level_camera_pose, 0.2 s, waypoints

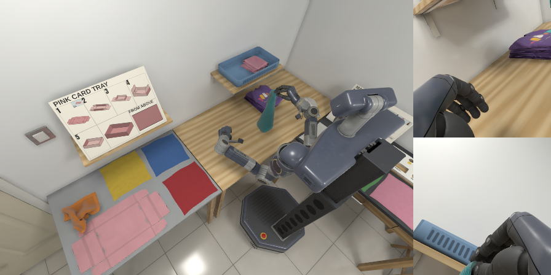R 445 863 964, -75 35 56, -23 -93 28, 0, tips 14 39 126, 21 50 126, 4 50 126, -13 47 122, -28 49 109. L 176 1083 792, 32 88 34, 7 34 -94, 36, tips 15 -21 124, 21 -73 125, 4 -72 125, -13 -73 122, -28 -75 109. Base. Camera 1225, 2 81 58, 100 -2 0
R611716491425535556477407528000t500500500i500500500m500500500r500500500l500500500 L544771448532588534507534406036t500500500i500500500m500500500r500500500l500500500 B500500500

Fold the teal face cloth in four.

R616717491422524557484403518000t503523492i499487495m501494497 L544771448532588535507534406037i500501500m500501500r500501500
